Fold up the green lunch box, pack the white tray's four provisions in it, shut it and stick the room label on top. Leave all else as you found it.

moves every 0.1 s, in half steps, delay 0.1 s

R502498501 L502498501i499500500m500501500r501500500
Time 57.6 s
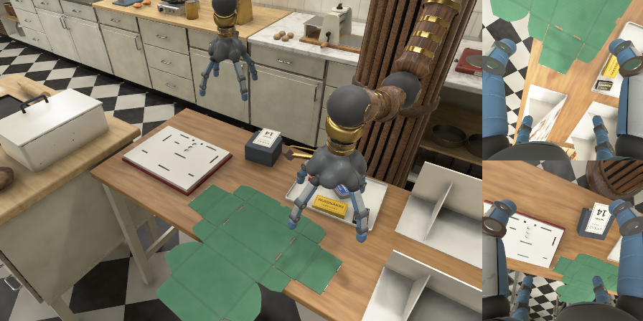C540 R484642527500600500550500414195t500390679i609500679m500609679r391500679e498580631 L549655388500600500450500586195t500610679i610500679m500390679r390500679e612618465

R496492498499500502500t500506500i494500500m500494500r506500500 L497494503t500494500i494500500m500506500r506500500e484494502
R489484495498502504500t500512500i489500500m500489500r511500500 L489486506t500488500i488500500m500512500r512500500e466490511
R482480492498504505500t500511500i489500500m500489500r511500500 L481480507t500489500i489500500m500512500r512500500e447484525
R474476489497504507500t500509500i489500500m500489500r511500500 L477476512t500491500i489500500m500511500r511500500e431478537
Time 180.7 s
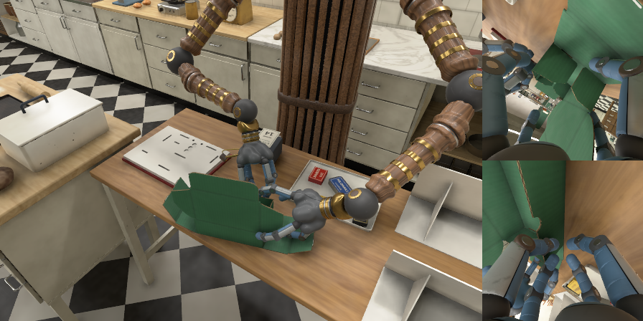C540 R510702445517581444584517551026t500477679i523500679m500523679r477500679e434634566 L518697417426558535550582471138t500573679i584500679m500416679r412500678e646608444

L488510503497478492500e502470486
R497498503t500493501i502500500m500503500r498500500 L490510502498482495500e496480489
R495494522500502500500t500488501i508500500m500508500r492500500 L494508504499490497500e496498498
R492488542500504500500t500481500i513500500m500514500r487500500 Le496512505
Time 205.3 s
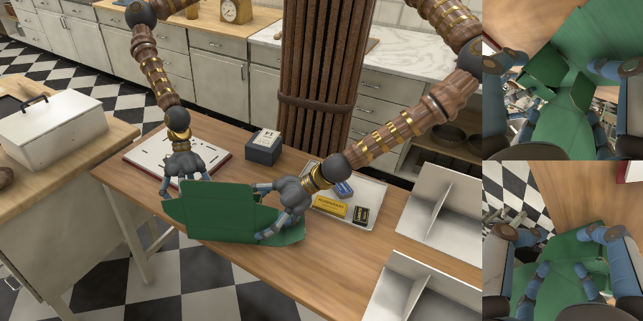C540 R452699430509584447600491503079t500451679i547500679m497550679r450500679e410586550 L509700421428569504568572489133t500569679i587500678m500417679r415501678e637581432

R482504501496472523500i505508500m506498499
R478502499498472523500i501498500
R478502499498474523500i497491499m506497499
R481500498498476523500i495489499m506496499
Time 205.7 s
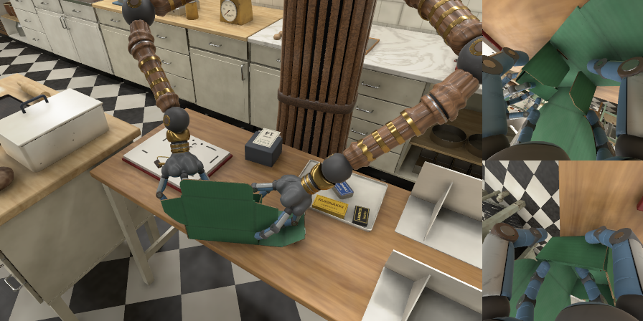C540 R449700430507584446596509527082t500451679i555513680m498552679r450500679e410580546 L509700421428569504568572489133t500569679i587500678m500417679r415501678e637581432

R483504499501482518500i496492499m506495499
R485510500501490512500m506494499
R488516503i499498500
R489522504m507492498
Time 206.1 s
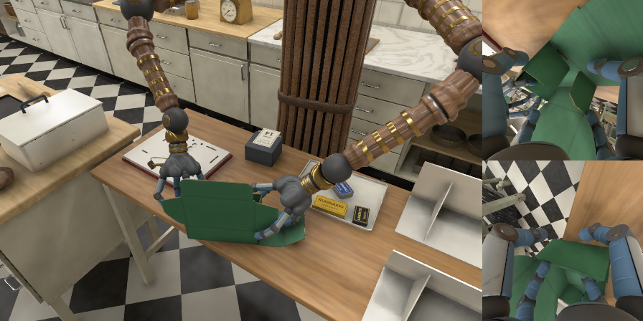C540 R447700429505584445589521540083t500451679i550501679m499553679r450500679e411577543 L509700421428569504568572489133t500569679i587500678m500417679r415501678e637581432

R489526504504504502500
R489528504505510498500m509492498
R489528504505512498500r504502501
Rm510494499r506502501
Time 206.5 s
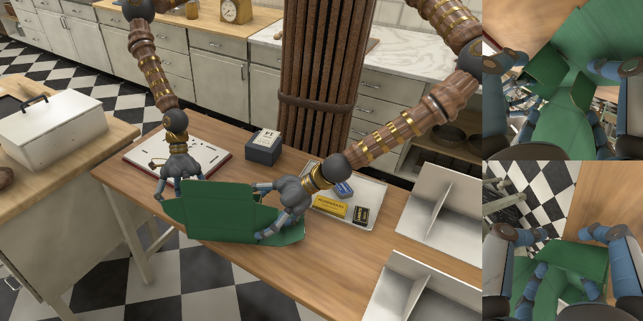C540 R447701429506583444591519538080t500451679i550500679m498550678r446499678e410580545 L509700421427569504568573489133t500569679i586500678m500417679r415501678e637582432

Rr508502501
Rr510502500
Rm510495499r511503500
Rm511495499r512503500
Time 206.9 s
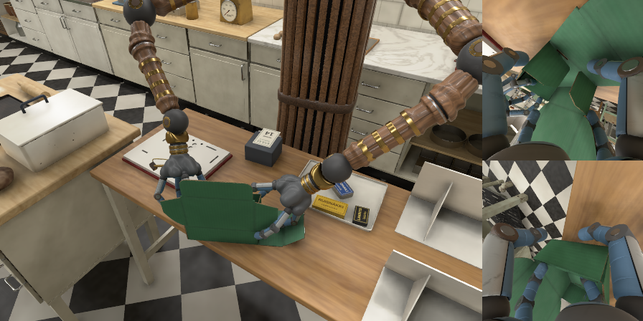C540 R447702429506582443592517535079t500451679i550500679m498549678r444499679e410582547 L509700421427569504568573489133t500569679i586500678m500417679r415501678e637582432

Rr513503500
R492516503510504502500r514503499
R498504504511510500500m510495499r515503499
R504490502510512498500m509495499r515503498
R505478502511510496500r514502498
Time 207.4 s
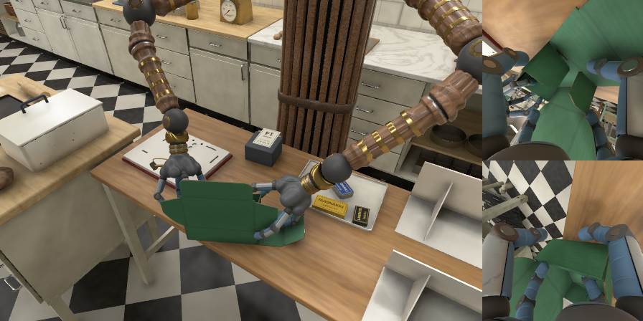C540 R447701429506582444593515532079t500451679i550500679m504549679r447500680e410582547 L509700421427569504568573490132t500569679i586500678m500417679r415500678e637582432

R504456506511508496500m504496499 L503508503500502500500
R502434510514504498500m504497499r498499500
R508428510519498497500t500505500i495500500m494499500r504498500
R523434502521492496500t500510500i489500500m491501500r509498500e515408447
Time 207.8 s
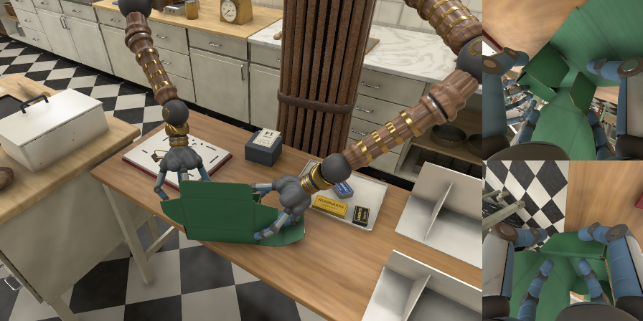C540 R449692430506586449596510528076t500451679i550500679m509546678r460502678e409572544 L509700421428569504568572490132t500569679i586500678m500417679r415500678e637581432

R543452493524484495500t500511500i501500500m491502501r511499500e522446446
R558470484525476494500t500511500i504500500r504500500
R567480478526470492500t500511500r504500500
R572484476526468492500t500503498i487500497m500491498r507500497e541520437
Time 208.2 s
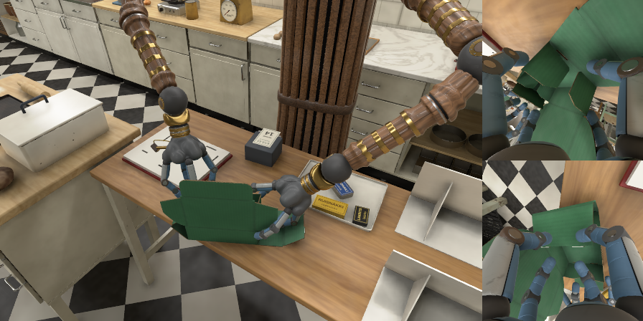C540 R457682430514592464592502539065t500462679i547500679m500548679r468500679e413558534 L509700421428569504568572490132t500568679i586499678m500417679r415500678e636581431

R573490478523468493500t500509495i472500492m500478493r520500491e545532435
R566494479523470493500t500516491i462500485m500466486r530500484e549538434
R554518487519478493500t500517491i469500486m500471487r526500485
R532548492508488497500t500494505i512500507m500510506r485500508
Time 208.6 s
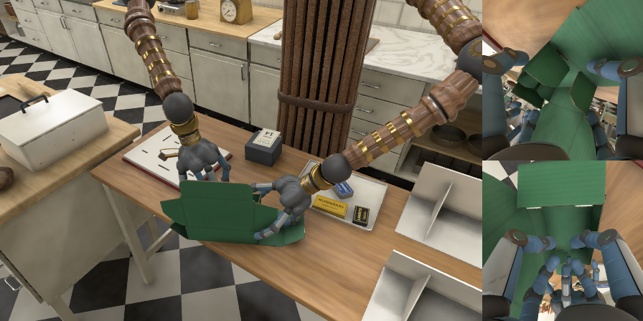C540 R473680426525596486580488559034t500475674i525500672m500528673r485500671e422562521 L509700421428569504568572490132t500569679i586500678m500417679r415501678e637582432

R512570497t500489508i517500512m500515511e528558477
R504578502500500500500t500489508i516500511m500513510e525558483
R501570503e521554488
R501558503t500501500i498500500m500498500r501500500e519546491
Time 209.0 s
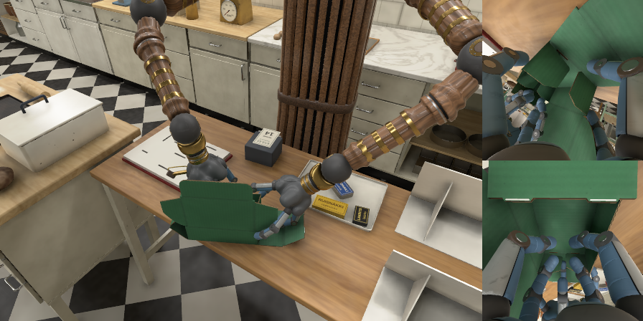C540 R477692425527596492576484563040t500472678i529500677m500531677r476500677e428574516 L509700421428569504568572490132t500569679i586500678m500417679r415500678e637581432

R500536500t500500501i499500500m500498500r499500500
Rt500499500
R499502502t500499500
R499498502
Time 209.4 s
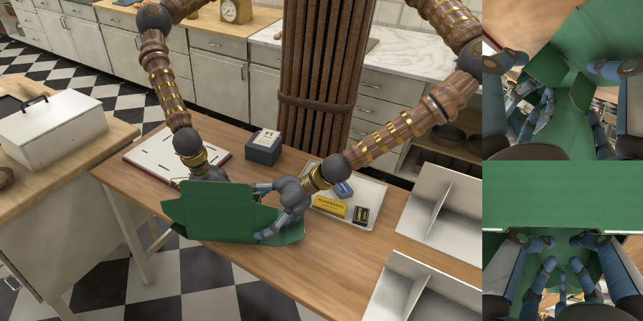C540 R477703425527596492576484563040t500471679i529500678m500530678r472500678e430580515 L509700421428569504568572490132t500569679i586500678m500417679r415500678e637581432

hold
hold
hold
R499498502
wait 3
R500476504
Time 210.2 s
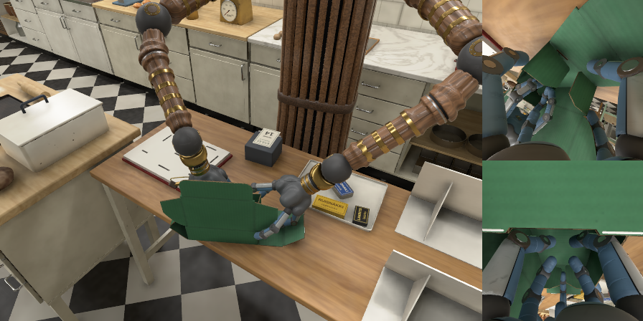C540 R477703425527596492576484563040t500470679i530500679m500530679r470500678e430580515 L509700421428569504568572490132t500569679i586500678m500417679r415500678e637582432

R499452506497500501500t500497500i504500500m500503500r497500500
R496432509496502500500t500491500i509500500m500509500r491500500e476454513
R492420514495504496500t500486500i514500500m500514500r486500500e470448524
R473414521491510491500t500484500i517500500m500517500r483500500e453456551
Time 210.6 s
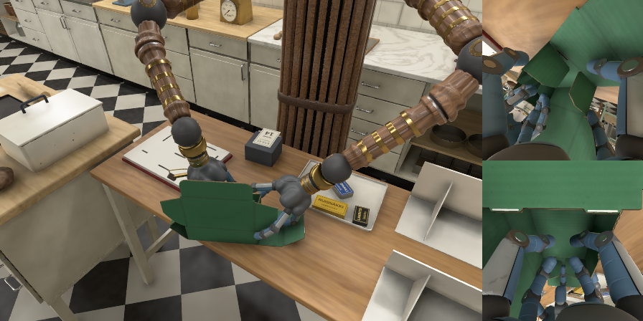C540 R477696425526596490577486562043t500468679i531500678m500531679r469500678e426573518 L509700421428569504568572490132t500569679i586500678m500417679r415500678e637581432

R457416527487516485500e442468575
R443434529489518482500t500494500
R433454522489520480500
R427482515492524479500e464542580
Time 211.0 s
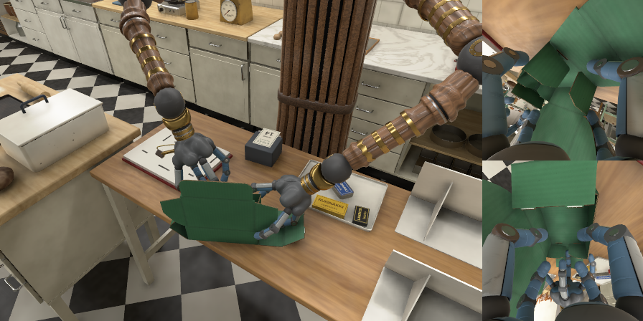C540 R468676430532592478582484555078t500451679i549500678m500549679r452500678e414563533 L509700421428569504568572490132t500569679i586500678m500417679r415501678e637582432

R423504511494526475500e476558568
R420514508496528474500
R419516510496528474500
R421518510495528476500e497572556
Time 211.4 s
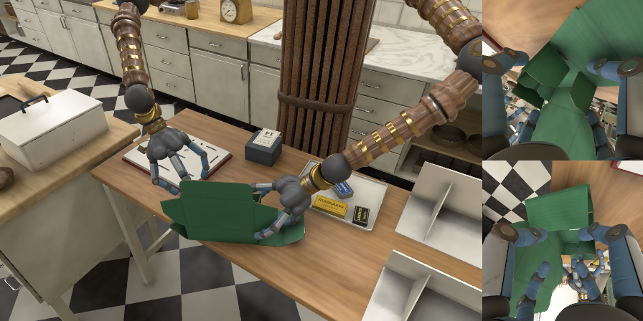C540 R451675432542584467587471539079t500451679i549500678m500549679r451500678e407573550 L509700421428569504568572490132t500569679i586500678m500417679r415501678e637582432

R426522508495526478500e504568546
R446538504497522477500e514574526
R469558501499518478500e524582504
R486570498502514481500e533580491
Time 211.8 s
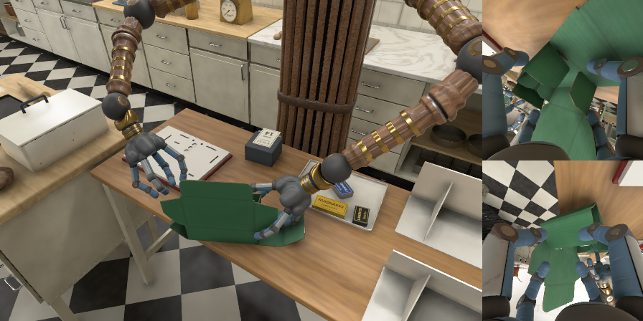C540 R435680433550575456587456523079t500451679i550500678m500549679r451500678e407588561 L509700421428569504568572490132t500569679i586500678m500417679r415501678e637582432

R500572496501512483500e537574481
R520556496501508487500
R533534495500506496500
R542510495498504504500
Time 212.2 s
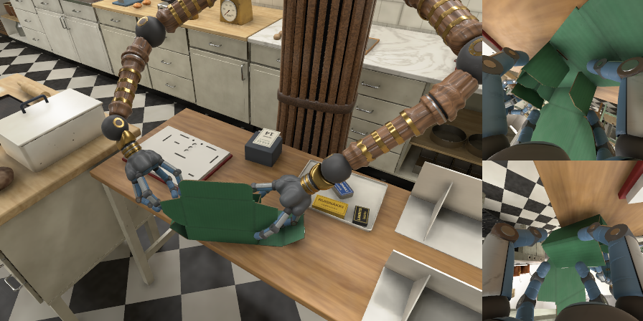C540 R435695432556568453581444516079t500451679i550500678m500549679r451500678e414603559 L509700421428569504568572490132t500569679i586500678m500417679r415501678e637581432

R550496496497502512500e490480498
R553492495496500523500
R550492496497502531500
R538492498498506528500i501501501e479422469
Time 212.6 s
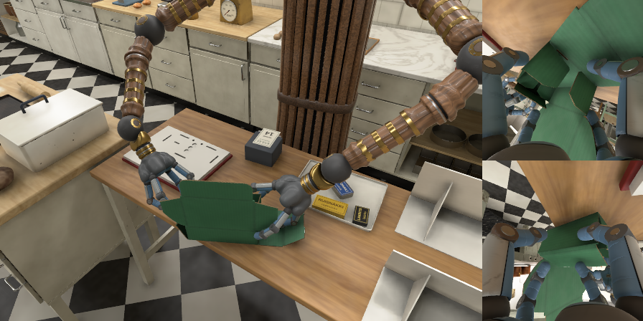C540 R444696431550571451586451516079t500451679i549499678m500550679r451500678e412600560 L509700421428569504568572490132t500569679i586500678m500417679r415501678e637582432

R525494498502510525500i501502501e487420455
R514496498504514521500i501503501e495418443
R511496496503514517500e503426440
R510498498502512514500e508452453
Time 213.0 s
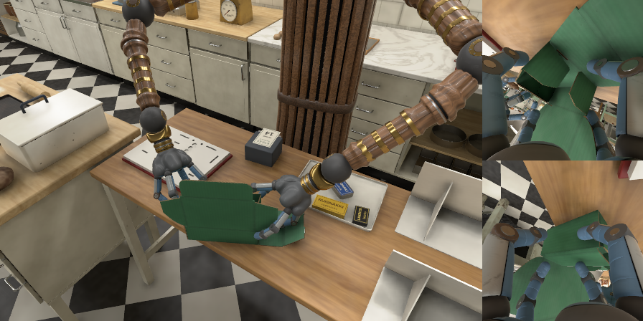C540 R449695430531580448595469509079t500450679i550499679m500550679r451500678e408580551 L509700421428569504568572490132t500569679i586500678m500417679r415501678e637582432

R509498500503512512500i500503500e508482473
R509504500504514511500e508514488
R510510498503514508500i500505500m500500501e508534497
R506508496502510505500i500506500e507530499
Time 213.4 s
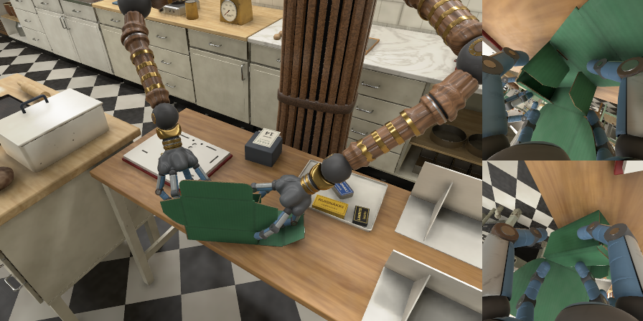C540 R450696430518583448598478500079t500450679i550497679m500549678r451500678e409574546 L509700421428569504568572490132t500569679i586500678m500417679r415501678e637581432

Re505520498
Ri501507500
R505502498498502499500i502508501
Ri502509501
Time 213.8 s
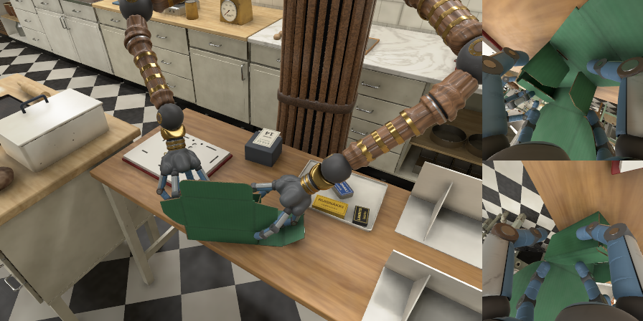C540 R450696430514584448598481496080t500450679i549497678m500550679r451500678e409577546 L509700421428569504568572490132t500569679i586500678m500417679r415501678e637582432

hold
Ri502510501
R511510500499502502500m500500499
R514518502500502504500i502510501
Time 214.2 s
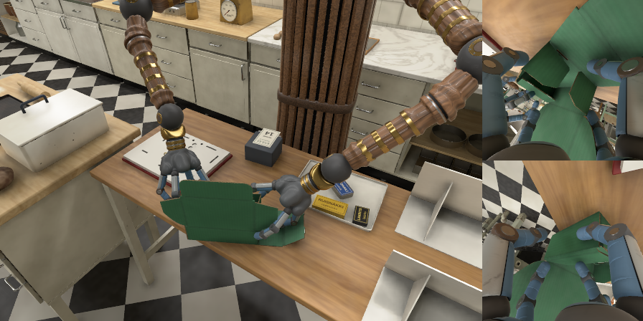C540 R450697430514584448598482496080t500450679i549498678m500550679r451500678e409577547 L509700421428569504568572490132t500569679i586500678m500417679r415501678e637582432

R514520502499500506500i503511501
R511516500499494508500i505511501
R504510500497486512500
R496508500494480517500i506511501e505492485
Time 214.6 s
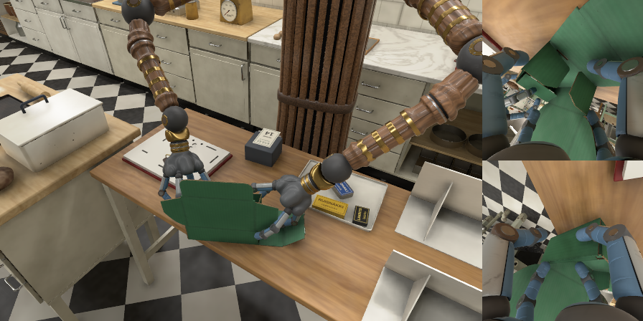C540 R451700430511585448599488501080t500450679i547499678m499550679r451500678e410580546 L509700421428569504569572490132t500569679i586500678m500417679r415501678e637581432

R491506500495476520500i506509501e505484478
R487504501495476520500i505505501m502499500
R483502499497476521500i501497500
R481500498499474522500i498492500m502498500r500501501
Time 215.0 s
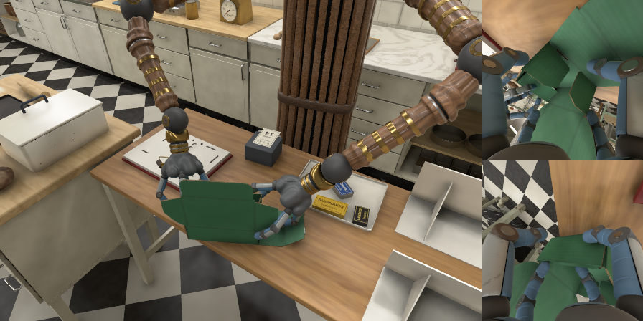C540 R449700430509584446598503520081t500450679i553509679m499551679r450500678e410577544 L509700421428569505568572490132t500569679i586500678m500417679r415500678e637581432

R481500498498474523500i497492500
R481500498498476523500m503496500
R480502500501480518500m504494499r501499500
R480502500501484513500
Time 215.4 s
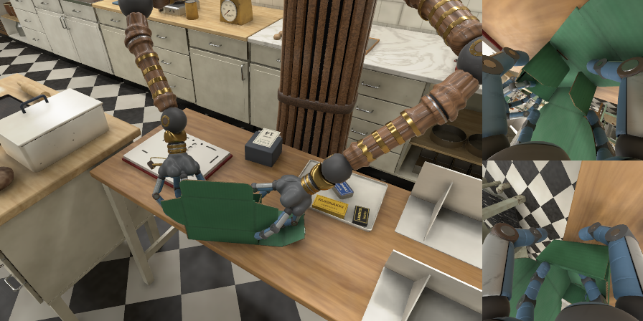C540 R446700429506584446591518538084t500450679i551501679m498554680r449501679e411572540 L509700421428569505568572490132t500569679i586500678m500417679r415500678e637582432

R482502501500492509500i499499499m506491498
R486504502m508489497r503499499
Rm508487497
Rm509485497
R488504503500500504500m510484496
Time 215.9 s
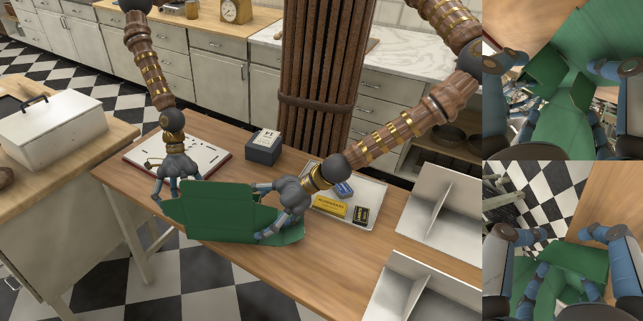C540 R445700429506584446588521543086t500450679i549500678m495556680r449500679e412570538 L509700421428569505568572489132t500569679i586500678m500417679r415500678e637582432

R486506496495500506500m511483496r504500499
R484508491488500508500m512482496
R482508487485500509500m512482496r503501500
R482506487485500509500m513483496r501500500
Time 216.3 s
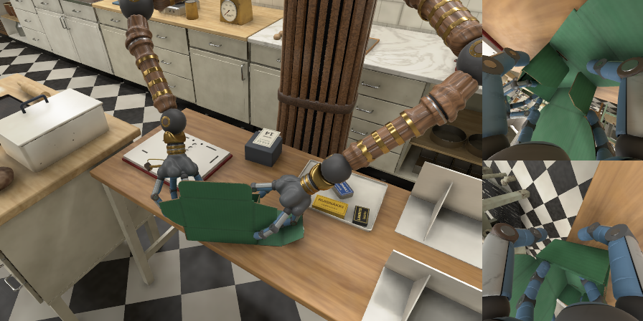C540 R445700427505581441587525543083t500450679i549500678m496553679r452499678e411575541 L508700421427569505568573489132t500569679i585500678m500417679r414500678e637582432

R482502492490500508500m513484496r499500500
R480498495m513484496
Rm512483496r498500500
hold
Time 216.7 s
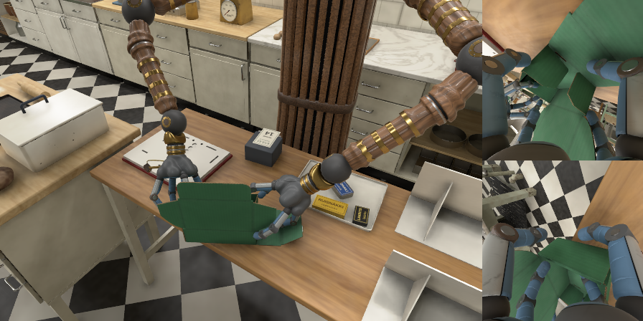C540 R444699425505578437586529542082t500450679i549500678m500552679r451500678e410580546 L508700421428569505568572489132t500568679i583500678m500417679r414500678e637582432

Rm511483496
R484502502m510482496
hold
hold
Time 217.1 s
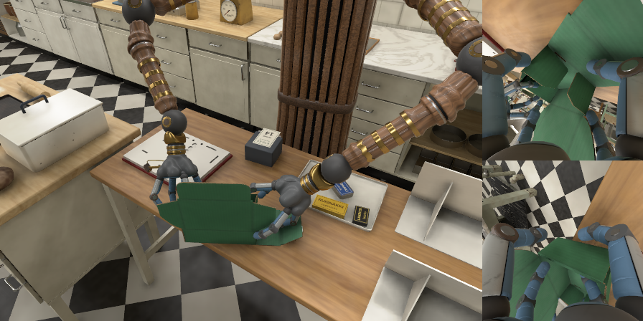C540 R444699425504578437586529542081t500450679i549500678m500551679r450500678e410581546 L508700421427569505568573489132t500568679i583500678m500417679r415500678e637582432

Rm510483495
R486502498500496509500
R489500495503490512500
R490500493507484514500
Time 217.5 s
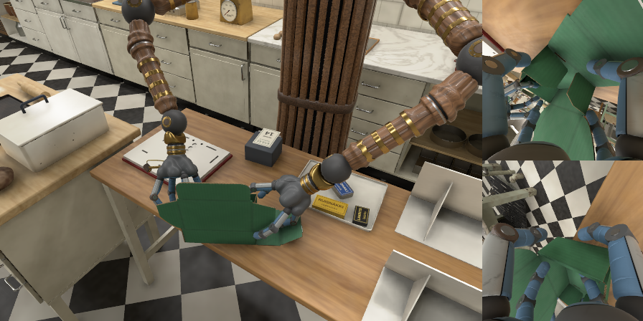C540 R445699425505578438585530544079t500450679i549500678m501549679r450500678e410580545 L508700421427569505568573489132t500568679i583500678m500417679r415500678e637582432

R491502491510482516500
R493504492514482517500m509486495
R493506492518486515500m508487495e547434409 Lt500517500i502500500m500498499r499500500
R491506491520492514500m509489495e555444411
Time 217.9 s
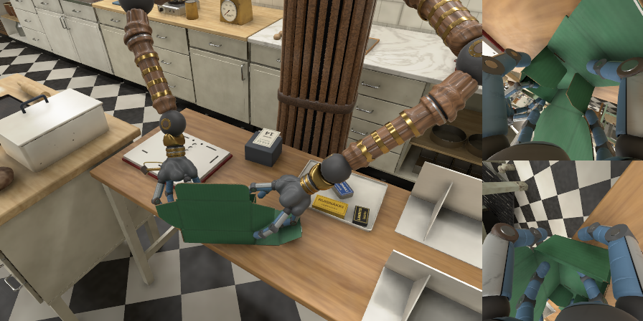C540 R446700424505584446576531557075t500450679i549500678m500546678r450500678e415567531 L508700421427569505568573489132t500568679i583500678m500417679r417500679e637582432

R488506492520498514500m509491496e559454417 Lm500499500e505514504
R487506494517500512500m510492497e551468435
Rm510493498
Rm511494499 Lt500515500i497500500m500503500r503500500
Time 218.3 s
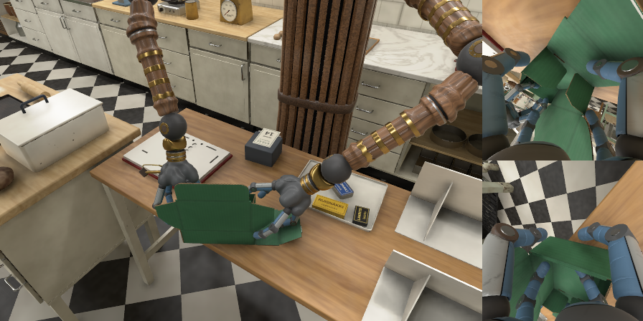C540 R446701422502590457573528562075t500450679i549500678m500545677r450500678e425556516 L508700421427569505568573489133t500568679i585500678m500415679r416500679e636582432

Rm510495499 Lt500523500i501500500m500499500r498500500
Rm511496500 Lt500527499
Rm511497500 Lt500530499
Rm511498500 Lt500533498
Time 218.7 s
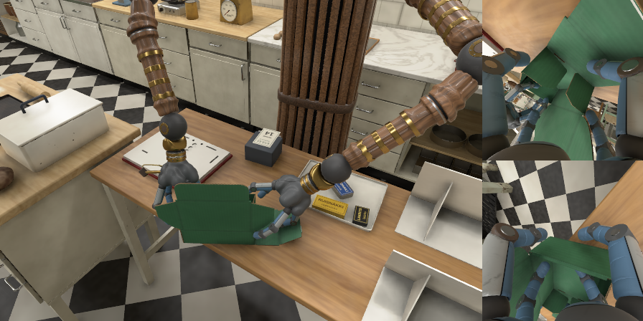C540 R446701422502591458573528562075t500450679i549500678m499545677r450500678e426555515 L508700421427569505568573489135t500569679i585500679m500415679r415500679e637582432

Rm511498500 Lt500535497
Rm511499500 Lt500538496
Lt500540495
Rm512500500 Lt500542494
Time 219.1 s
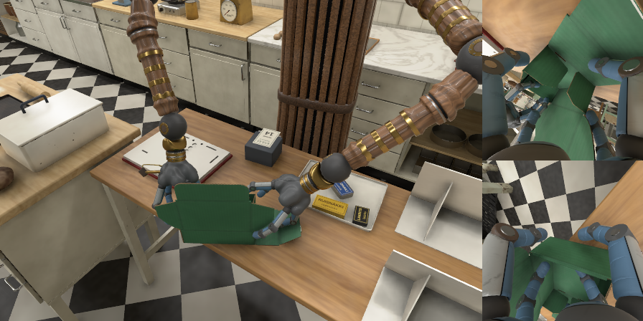C540 R446700422502591458573528562076t500450679i549500678m499546678r450500678e426555515 L508699421427569505568573489138t500572679i585500679m500415679r414500679e636582432

Rm512500501 Lt500544493
Rm512500501 Lt500545492
Lt500546491
Rt500502500i498500500m506499500r502500500 Lt500547490
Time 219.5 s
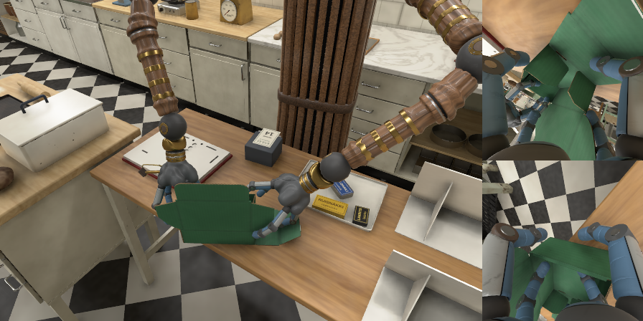C540 R445701422501591458573528562079t500450679i549500678m499549679r450500678e426555515 L507698421427569505568573489140t500575679i585500679m500415679r414500679e636581432

R493508501t500503499i497500499m502494498r503500499 Lt500547490
R495510502501502503500t500506498i492500498m501490497r508500498e494522508 Lt500547490
R497510503t500508498i488500497m502485496r512500497e490530513 Lr501499501
R498510504t500504499i493500499m503489498r506500499e488528517 Lt500547490
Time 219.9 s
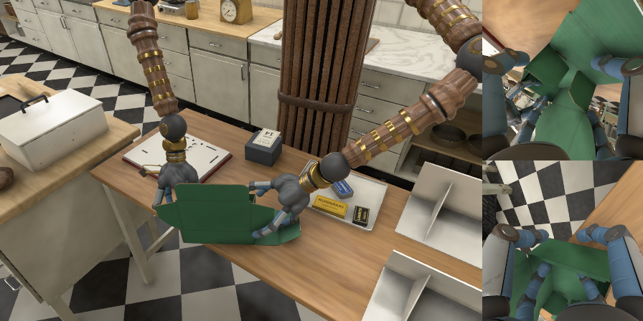C540 R445702423501591458574527562073t500455677i545500677m497547678r455500677e426557516 L507698421427569505568573490142t500577679i585500679m500415679r414501679e636581431

R497508503t500504499i493500498m504488497r506500498e489530515
R497508501499502502500t500499500i501500500m504493498r499500500e488532517 Lt500547489
R497510501t500502499i497500499m505490497r503500499
R498510504t500499501i502500501m505495499r499500501e492532514 Lt500548489
